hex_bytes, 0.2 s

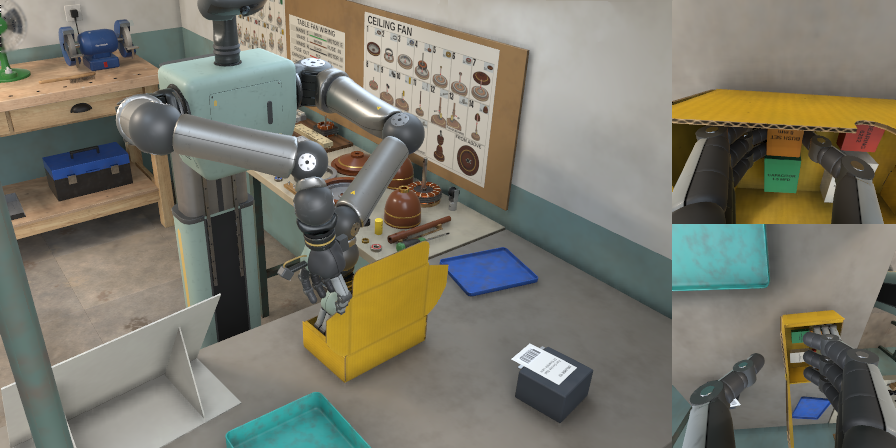R -14 784 1104, 12 98 13, -60 -3 80, 44, tips 0 -32 145, 23 30 146, 0 30 147, -23 30 146. L 9 1012 1268, 0 100 0, 81 0 59, 35, tips 0 28 145, 23 -25 147, 0 -25 147, -23 -25 147. Base. Camera 1834, 0 48 87, 100 0 0

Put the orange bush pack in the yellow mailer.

800800800800800800A6980080080080080080080080080080080080080280A800800800800D6A80080C7FE8008037F380080F7F2800800800800800800
